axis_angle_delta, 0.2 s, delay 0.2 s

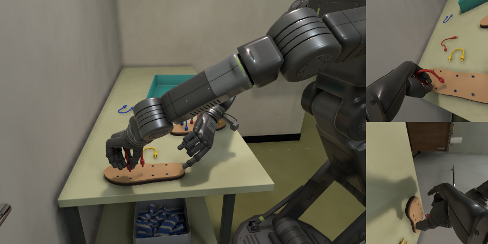R 506 63 61, 77 -1 -64, 1 100 0, 58, tips 15 -3 124, 15 96 125, 6 43 74, -10 40 66, -21 40 59. L 661 94 71, 8 -11 -99, -60 79 -13, 3, tips 15 -38 125, 21 -56 125, 4 -56 126, -12 -50 122, -27 -52 109. Base. Camera 607 661 454, -15 -89 -42, -99 16 1

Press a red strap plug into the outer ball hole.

right position: 0.4 -0.1 -0.7; thumb: 0.0 0.0 0.0; index: 0.0 -0.1 0.0; middle: 0.0 0.0 0.0; ring: 0.0 0.0 -0.1; little: 0.0 0.0 0.0
left position: -0.1 0.1 -0.2; rotation: 0.49 -0.64 0.59 0.8; gripper: 0.0; thumb: 0.0 -1.3 -0.4; index: -0.1 0.7 -0.3; middle: 0.0 0.8 -0.4; ring: 0.0 0.0 0.0; little: 0.0 0.0 0.0
base: 0.0 0.0 0.0
